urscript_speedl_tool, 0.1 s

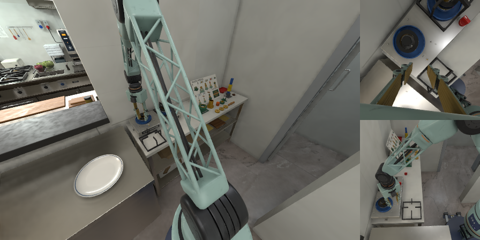R -311 599 796, -1 100 2, 95 1 -30, 55. Base. Camera 758, 0 62 78, 100 0 0

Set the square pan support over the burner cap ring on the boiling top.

speedl(in_tool([-0.137, 0.114, 0.034, 0.06, -0.02, 0.71]), a=5)
rq_move(216)
set_base([0.000, 0.000, 0.00])
